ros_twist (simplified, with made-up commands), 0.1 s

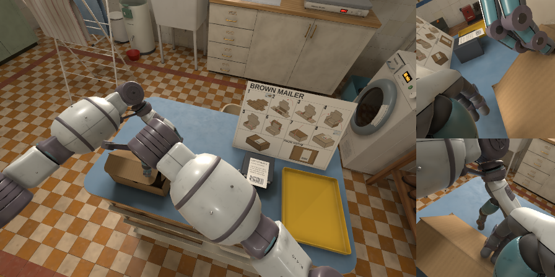R 703 130 171, -22 18 -96, 96 24 -17, 42, tips 21 27 153, 30 89 155, 6 89 154. L 848 164 61, -14 0 -99, -12 99 2, 60, tips 22 -18 153, 30 -98 155, 6 -98 154. Base. Camera 441 -116 730, 60 14 -79, 28 -96 5

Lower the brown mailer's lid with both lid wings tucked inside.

right_twist: {linear: {x: -0.016, y: -0.001, z: -0.006}, angular: {x: 0.19, y: -0.56, z: -0.02}}
right_gripper: {position: 0.042}
right_thumb: {thumb_x: 0.000, thumb_y: 0.000, thumb_z: 0.000}
right_index: {index_x: 0.000, index_y: 0.000, index_z: 0.000}
right_middle: {middle_x: 0.000, middle_y: 0.000, middle_z: 0.000}
left_twist: {linear: {x: -0.051, y: -0.005, z: -0.006}, angular: {x: 0.00, y: 0.00, z: -0.02}}
left_gripper: {position: 0.061}
left_thumb: {thumb_x: 0.000, thumb_y: 0.000, thumb_z: 0.000}
left_index: {index_x: 0.000, index_y: 0.000, index_z: 0.000}
left_middle: {middle_x: 0.000, middle_y: 0.000, middle_z: 0.000}
cmd_vel: {linear: {x: 0.000, y: 0.000}, angular: {z: 0.00}}
